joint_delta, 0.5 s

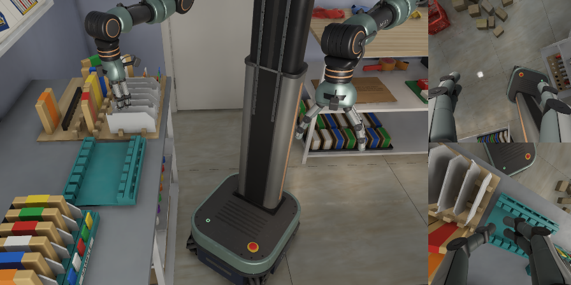R joints -13 14 109 15 -94 -65, 351 -287 179, 2 4 -100, 36 93 4, 11, tips 0 -15 146, 12 14 147, -12 14 147. L joints -49 18 136 0 -79 116, 204 308 221, 16 16 -98, 21 -97 -12, 126, tips 0 75 145, 12 -74 147, -12 -74 147. Torso joints 935. Base. Camera 881 442 741, -62 -44 -65, -58 82 0

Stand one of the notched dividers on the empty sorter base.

R383592456594708804501t500500500i500501500m500501500 L501501499501500500500 B500500500
